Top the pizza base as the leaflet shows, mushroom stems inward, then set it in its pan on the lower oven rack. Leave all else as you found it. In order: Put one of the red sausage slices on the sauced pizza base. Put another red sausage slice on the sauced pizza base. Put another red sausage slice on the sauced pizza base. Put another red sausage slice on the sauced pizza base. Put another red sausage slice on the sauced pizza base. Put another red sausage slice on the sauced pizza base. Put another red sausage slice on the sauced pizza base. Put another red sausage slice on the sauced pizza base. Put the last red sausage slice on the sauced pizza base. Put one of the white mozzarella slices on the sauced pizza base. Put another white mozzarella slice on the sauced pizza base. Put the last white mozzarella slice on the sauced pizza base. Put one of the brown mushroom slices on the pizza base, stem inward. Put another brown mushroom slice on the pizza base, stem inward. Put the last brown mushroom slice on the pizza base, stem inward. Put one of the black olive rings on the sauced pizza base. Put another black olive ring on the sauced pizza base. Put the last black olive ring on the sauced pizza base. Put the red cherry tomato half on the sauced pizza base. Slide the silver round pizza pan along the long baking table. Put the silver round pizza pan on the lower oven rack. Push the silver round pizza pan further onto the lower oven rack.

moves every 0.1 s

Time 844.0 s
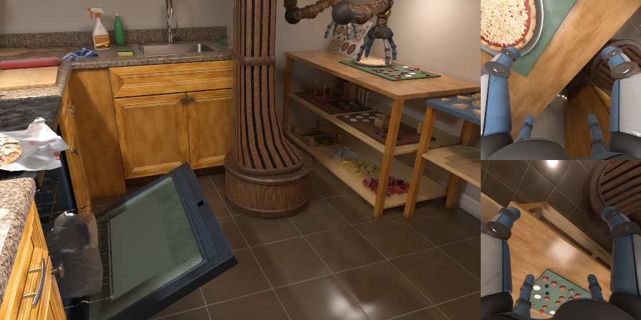C525 R691590790500600500481500598196t500390679i609500679m500609679r391500679e617525716 L675577929500600500519500402195t500610679i610500679m500390679r390500679e584541890

R499499500 L499499500
Ri503500499r497500499
Ri513500494r487500494
Ri523500489r477500489
Ri526500486r474500486
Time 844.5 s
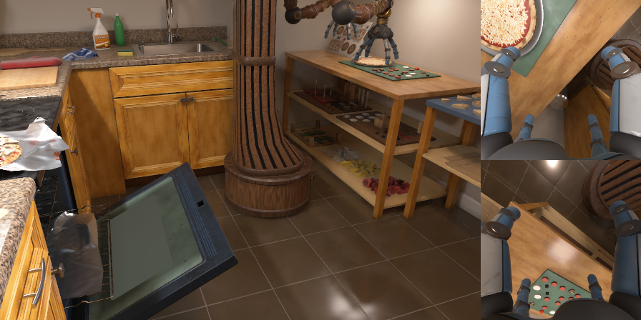C525 R691590790500600500481500598196t500390679i627500671m500609679r373500671e617525716 L675577929500600500519500402195t500610679i610500679m500390679r390500679e585541890

Ri521500486r479500486
Ri514500489r486500489
Ri505500495r495500495
Ri508500493r492500493
Ri506500495r494500495
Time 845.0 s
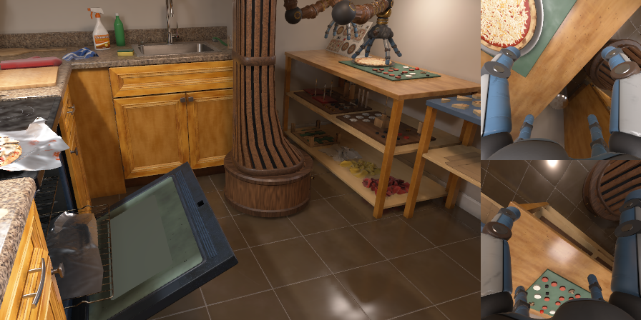C525 R691590790500600500481500598196t500390679i641500662m500609679r359500662e617525716 L675577929500600500519500402195t500610679i610500679m500390679r390500679e585541890

R499494500500501500500t500506500m500494500
R499485498500502500500t500512500m500489500
R499478497500503500500t500511500m500489500
R499475496500504500500t500509500m500489500
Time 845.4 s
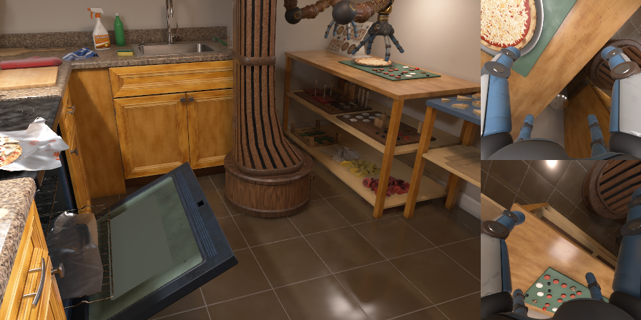C525 R691584789500600500484500599178t500401679i646500658m500599679r354500658e618525716 L675577929500600500519500402195t500610679i610500679m500390679r390500679e585541890

R498474495500505500500t500506500m500489500e507494495
R499473495500506500500t500505500m500489500e513488489
R500472495499507500500t500505500m500489500e518483486
R500472495499508500500t500507500m500489500e518481486
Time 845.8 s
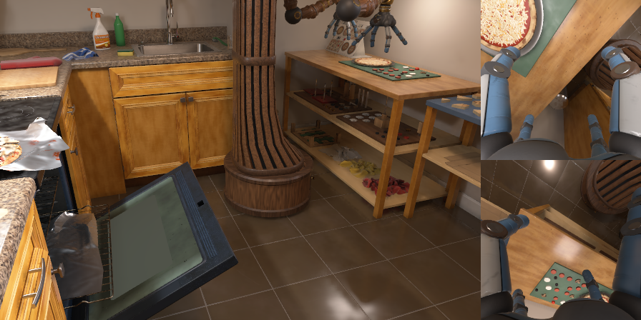C525 R691572787500600500493500600157t500409679i646500658m500586679r354500658e622520711 L675577929500600500519500402195t500610679i610500679m500390679r390500679e585541890

R500473495500509500500t500508500m500489500e517481486
R499473494501510501500t500508500m500489500e516481486
R499473493501511501500t500508500m500489500e516480486
R499472493500512500500t500508500m500489500e515480487
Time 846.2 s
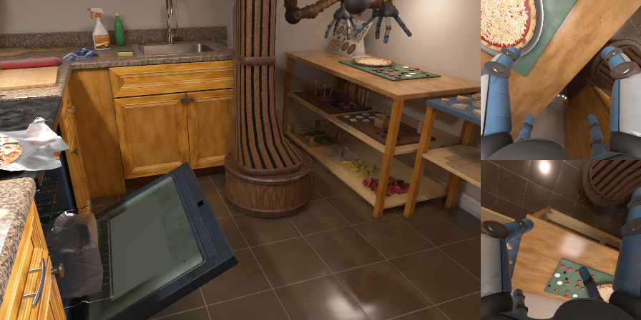C525 R691560784500600500509500600134t500419679i646500658m500572679r354500658e628511704 L675577929500600500519500402195t500610679i610500679m500390679r390500679e585541890

R499473493500513500500t500508500m500488500e514480488
R499473493500514501500t500508500m500488500e514480488
R500475492500516501500t500508500m500488500e513480488
R500476491500517500500t500511500m500487500e511479488
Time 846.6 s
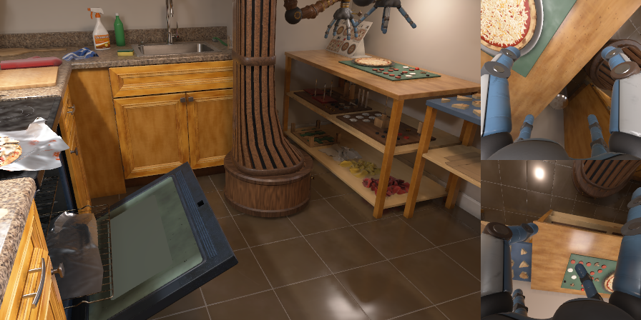C525 R691549781500600500531500595109t500430679i646500658m500558679r354500658e633503698 L675577929500600500519500402195t500610679i610500679m500390679r390500679e585541890

R500479490500516500500t500512500m500487499e508479487
R500482490500515501500t500512499m500487493e507479487
R499487490501515501500t500513500m500487489e506479487
R500491490500513500500t500512500m500489486e504479485
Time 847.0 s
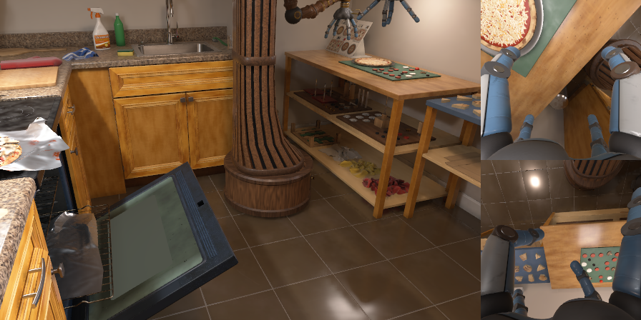C525 R692541776500600500554500584076t500445679i646500658m500541673r354500658e635494692 L675577929500600500519500402195t500610679i610500679m500390679r390500679e584541890

R500495492500509500500t500512496m500490490e503485490
R499497497t500512490m500496495e502493496
Rt500511488m500497498
Rt500512488
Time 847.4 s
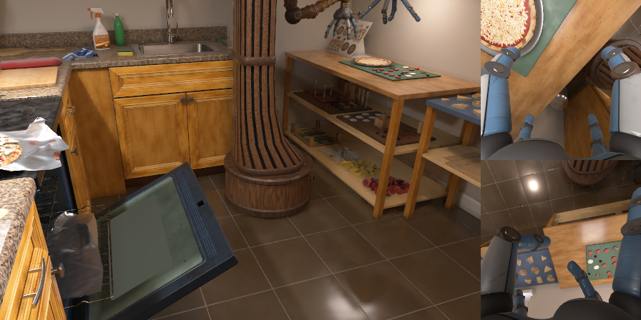C525 R692540774500600500561500580052t500461670i646500658m500532663r354500658e635490689 L675577929500600500519500402195t500610679i610500679m500390679r390500679e585541890

Rt500507498i499500501m500495498r501500501
Rt500503502i496500503m500488494r504500503
Rt500496502i500500499m500500501r500500499
R497499501t500500496i501500499r499500499
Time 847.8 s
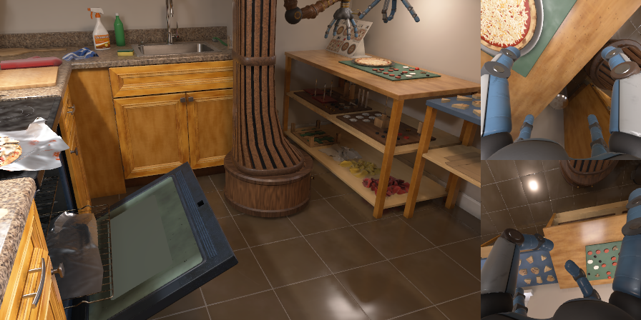C525 R692540774500600500560500580038t500467668i643500660m500525660r357500660e635490689 L675577929500600500519500402195t500610679i610500679m500390679r390500679e585541890

Rt500502496m500505503
Rt500504497i498500502m500495497r502500502
Rt500501499i501500500m500501500r499500500
Ri501500499r499500499
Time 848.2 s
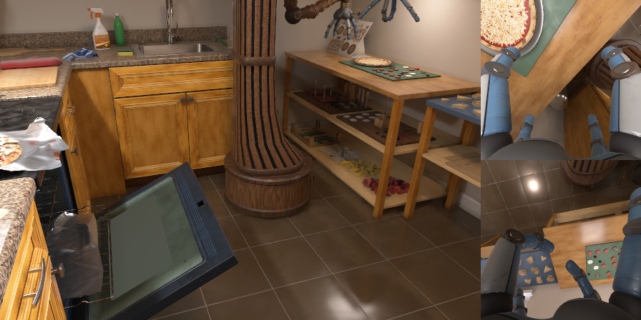C525 R692540774500600500560500580038t500469663i645500659m500527661r355500659e635490689 L675577929500600500519500402195t500610679i610500679m500390679r390500679e585541890

Rr499500499
L499499501500501500500
Rt500501500i503500497r497500497 L500498501500502499500
L502497502501505498500
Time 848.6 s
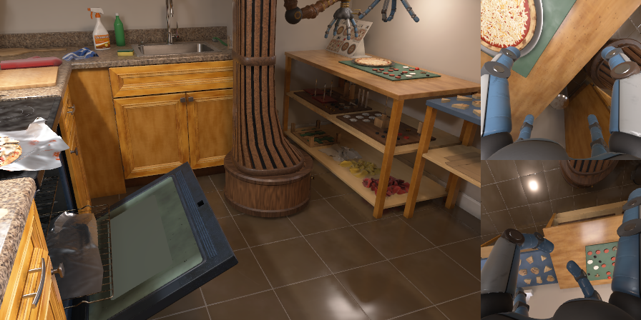C525 R692540774500600500560500580042t500469663i643500660m500530663r357500660e635490689 L675577929500600500518500402195t500610679i610500679m500390679r390500679e585541890

L503495503501507498500
L504493503501509497500
L505492503502512497500
L506490503503514497500
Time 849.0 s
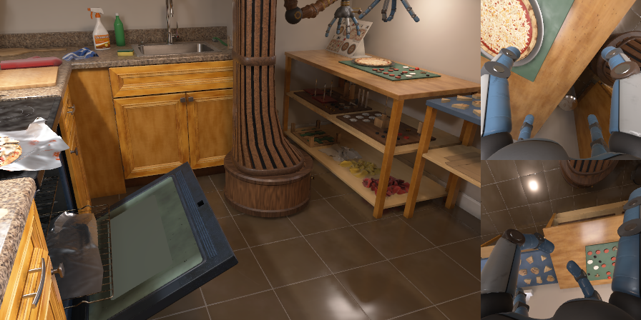C525 R692540774500600500560500580041t500470663i644500660m500530663r356500660e635490689 L678574930504600502503502400195t500610679i610500679m500390679r390500679e585541890

L508488503504516496500e501499505
L509487503504518495500e500499507
L509487504505519495500e501499505
L510485503505521495500e502499504
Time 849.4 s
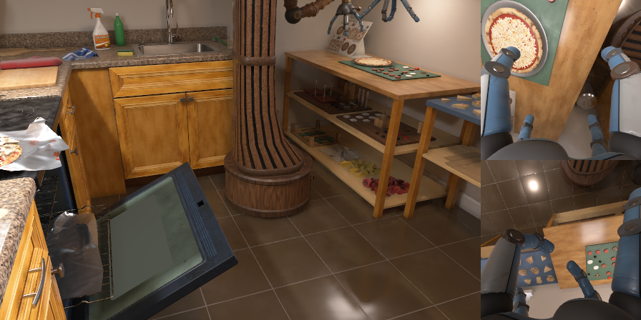C525 R692540774500600500560500580041t500470663i644500659m500530663r356500660e635490689 L683569931512599507476509403195t500610679i610500679m500390679r390500679e585541892

L510484503506522495500e503499505
L510483504507523496500e502499505
L510482503508524496500e502499505
L511481502509525495500e501499505
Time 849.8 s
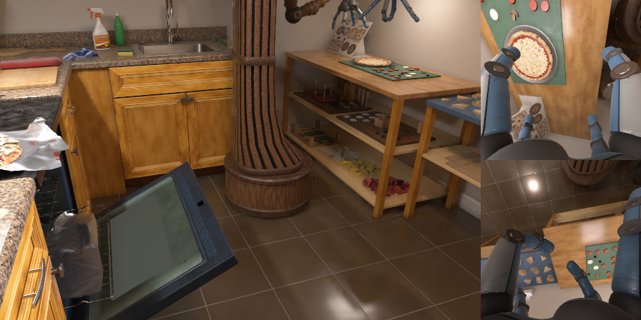C525 R692540774500600500560500580041t500470663i644500659m500530663r356500660e635490689 L688561932522597511445521420195t500610679i610500679m500390679r390500679e585541894

L510481502510525496500e501500505
L509480501510524496500e501500505
L509481501510524496500e501499505
L508481500511525497500e500499506
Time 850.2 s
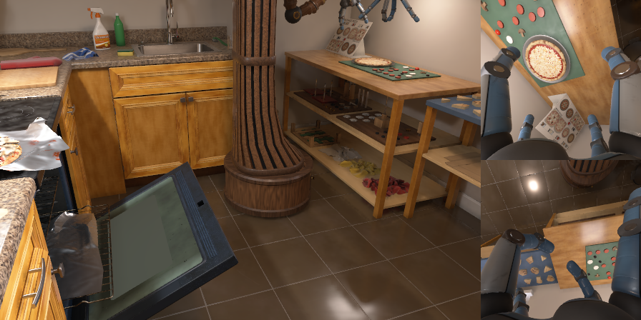C525 R692540774500600500560500580041t500470663i644500659m500530663r356500660e635490689 L693552932533593515421536451195t500610679i610500679m500390679r390500679e585541896

L508481500512524497500e500499506
L507481500512523497500e500500505
L506482499512522498500e500499505
L506483498511520498500e500499505
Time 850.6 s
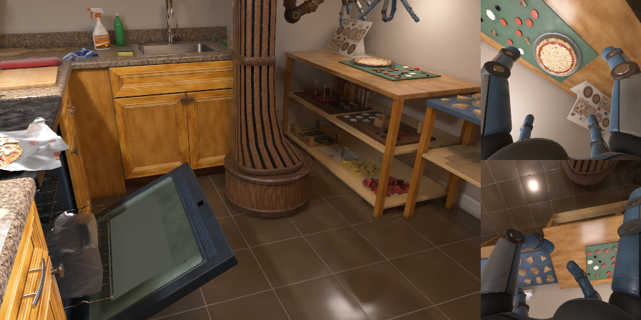C525 R692540774500600500560500580041t500470663i644500659m500530663r356500660e635490689 L698544932542589519411544490195t500610679i610500679m500390679r390500679e584541898

L505485498511519498500e500499504
L504486498511517498500e500500504
L503486498510515499500e500500504
L502488498509514499500e501499504
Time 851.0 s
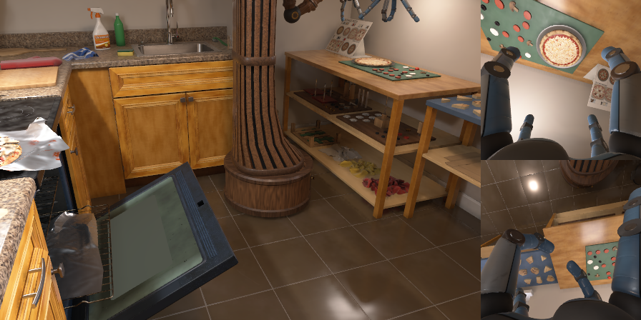C525 R692540774500600500560500580041t500470663i644500659m500530663r356500660e635490689 L700537931549585521413545522195t500610679i610500679m500390679r390500679e584541900

L502489498508513499500e500499503
L501491499507510499500e500499503
L501493499505508499500
L500495500504506500500
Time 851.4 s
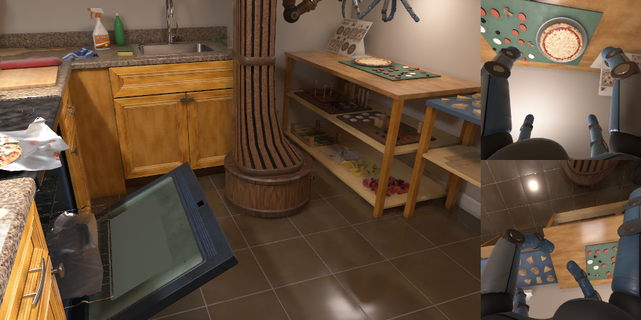C525 R692540774500600500560500580041t500470663i644500659m500530663r356500660e635490689 L702533930554582521419543541195t500610679i610500679m500390679r390500679e583541901

L500496500503504500500
L499497500
L498499500500501499500
hold
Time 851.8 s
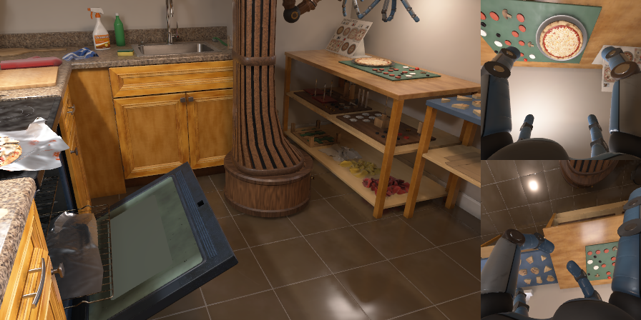C525 R692540774500600500560500580041t500470663i644500659m500530663r356500660e635490689 L702532929555581521421541546195t500610679i610500679m500390679r390500679e583541901

hold
hold
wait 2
L498499502
hold
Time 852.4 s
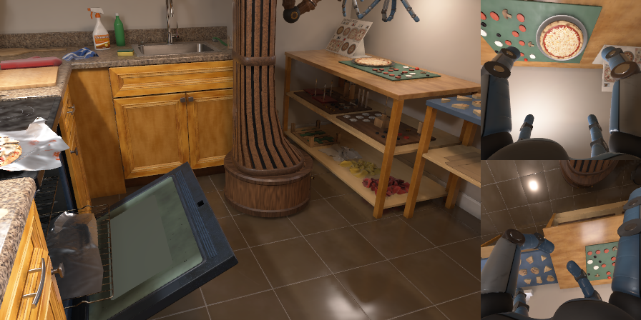C525 R692540774500600500560500580041t500470663i644500659m500530663r356500660e635490689 L702532930555581521421542546195t500610679i610500679m500390679r390500679e583541901

hold
hold
B503499505
B510498516
R500499501 B518497530
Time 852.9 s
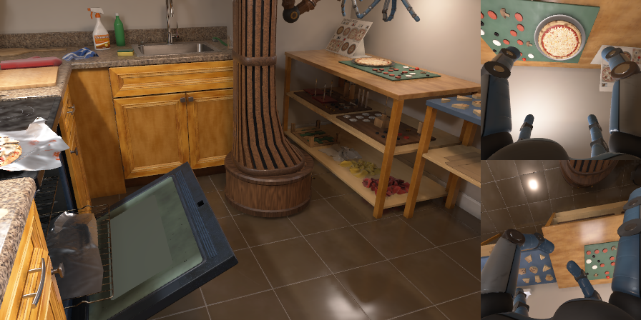C525 R694539777500600500558500581041t500470663i644500659m500530663r356500660e640490691 L700532933555581522420542544195t500610679i610500679m500390679r390500679e583541902

B526497543
B534496554
L500501503 B539495562
B542495568
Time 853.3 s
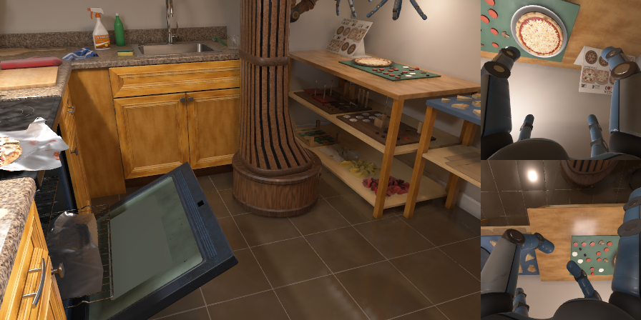C525 R714540802500600500545500589041t500470663i644500659m500530663r356500660e674490709 L696533957550581531414542531195t500610679i610500679m500390679r390500679e584541908

L496499500500500500500 B543495571
B543495571
B541495568
B538496562
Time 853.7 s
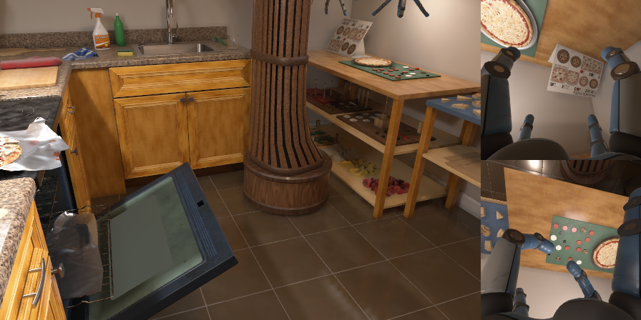C525 R734540841500600500525500597041t500470663i644500659m500530663r356500660e715490740 L682532988542581541410541511195t500610679i610500679m500390679r390500679e584541915

L498499500 B532496554
B525497542
B518497529
B509498515
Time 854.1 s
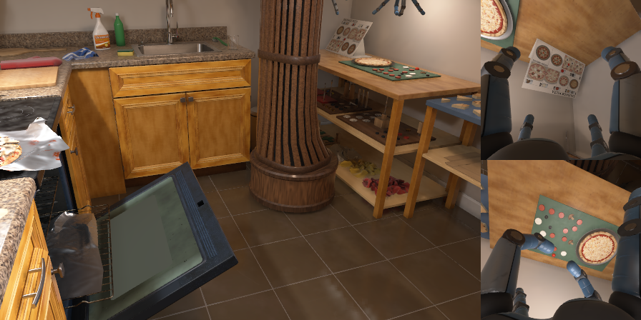C525 R741540867500600499511501599041t500470663i644500659m500530663r356500660e736489764 L671533999537581546409542499195t500610679i610500679m500390679r390500679e583541920

hold
hold
hold
hold
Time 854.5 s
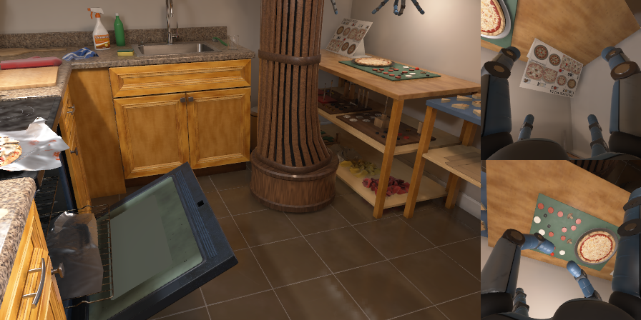C525 R741539867500600500511500599041t500470663i644500659m500530663r356500660e737490765 L669532999536581546409542499195t500610679i610500679m500390679r390500679e583541921

hold
hold
hold
hold
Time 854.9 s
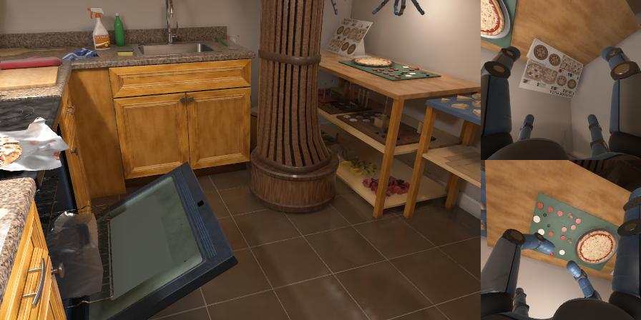C525 R742540868500600500511500599041t500470663i644500659m500530663r356500660e737490766 L670533999536581546409541499195t500610679i610500679m500390679r390500679e583541921

hold
hold
R499501500 L499501500
R499504501e501505503 L499505501e501504502
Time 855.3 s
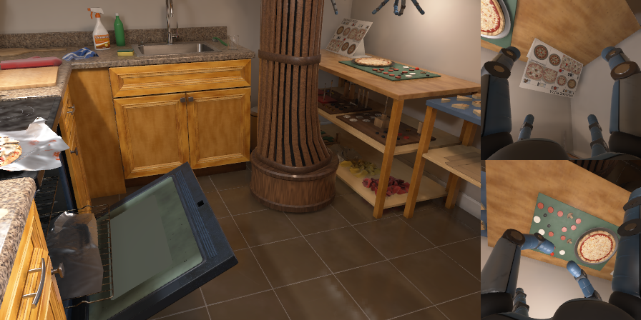C525 R741540867500600500511500599041t500470663i644500659m500530663r356500660e737490765 L670532999536581546409541499195t500610679i610500679m500390679r390500679e583541921

R498509501e501510503 L499509501e501510502
R498513500e502514502 L498513500e501515503
R499517500e501518502 L498517500e501518502
R498521500e500521502 L498522500e500520500
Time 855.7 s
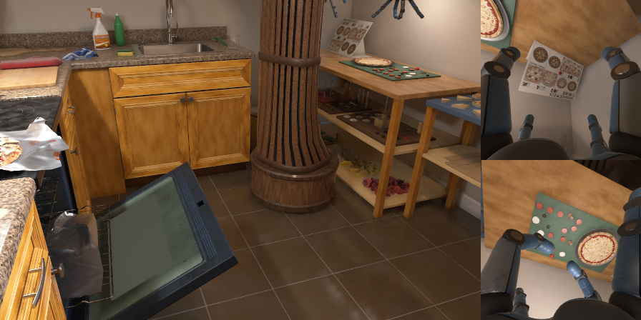C525 R742546868500600500511500599041t500470663i644500659m500530663r356500660e737496766 L670539999536581546409541499195t500610679i610500679m500390679r390500679e583547921

R498524500e499522501 L499525500e499521498
R499523500e499522501 L498524500e500520499
R499520500e500520502 L498520500e500520501
R498519500e501519502 L498519500e501519502
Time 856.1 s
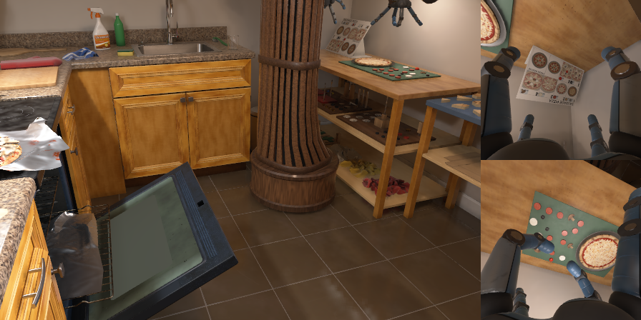C525 R742557868500600500511500599041t500470663i644500659m500530663r356500660e736505765 L670549999536581546409541499195t500610679i610500679m500390679r390500679e582556920

R498518500e501519502 L498518500e501519502
R498518500e501520502 L499519500e501519502
R498517500e501519502 L499518500e501519503
R499519500e501520502 L498519500e501519502
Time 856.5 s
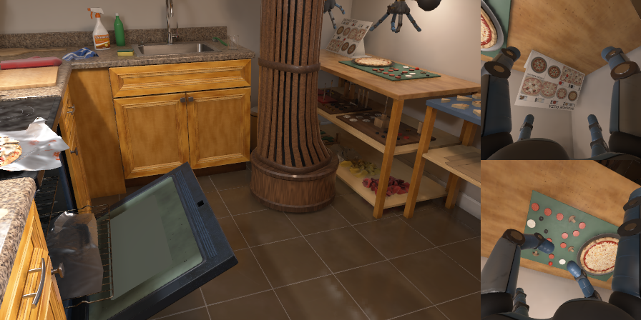C525 R741565868500600500511500599041t500470663i644500659m500530663r356500660e736514765 L670558999536581546409541499195t500610679i610500679m500390679r390500679e582565920

R499519500e501520502 L498519500e501519501
R498518500e501519502 L499518500e501519502
R498517500e501518502 L499517500e501519503
R499519500e501519502 L498519500e501519501
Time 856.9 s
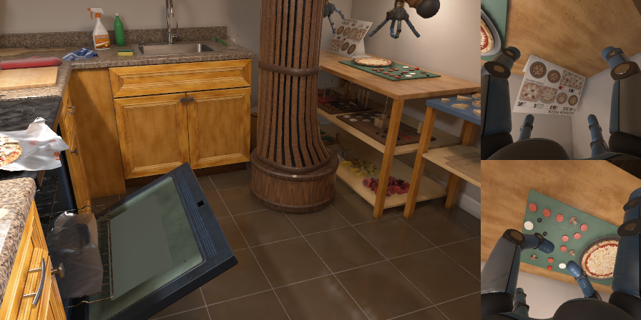C525 R741574868500600500511500599041t500470663i644500659m500530663r356500660e736523766 L670566999536581546409541499195t500610679i610500679m500390679r390500679e582573920

R499518500e501520502 L498519500e501519501
R498518500e501520502 L499520499e500519501
R498518500e501519502 L499518500e501519502
R498518500e501519502 L498518500e501519502
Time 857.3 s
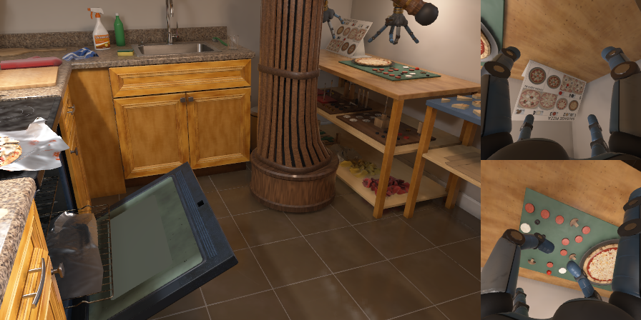C525 R741583868500600500511500599041t500470663i644500659m500530663r356500660e736532766 L670575999536581546409541499195t500610679i610500679m500390679r390500679e582582920

R499518500e501519502 L498518500e501519502
R499519500e501520501 L498520500e501519501
R499519500e501520501 L499520500e501520502
R498520500e501521501 L499521500e500520502
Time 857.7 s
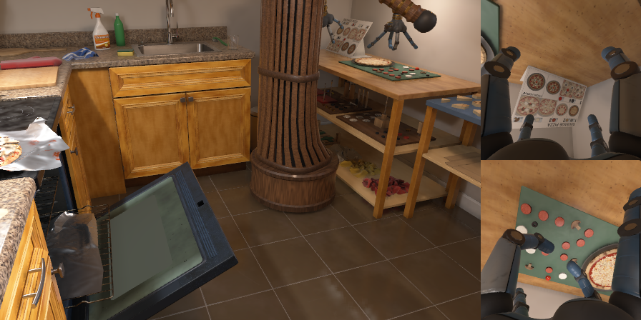C525 R741591868500600500511500599041t500470663i644500659m500530663r356500660e736540766 L670584999536581546409541499195t500610679i610500679m500390679r390500679e582591920

R498520500e501521502 L499520500e501520502
R499518500e501520502 L498518500e501520502
R499515500e502518502 L498515500e502519504
R499511500e503515502 L499511500e502516505
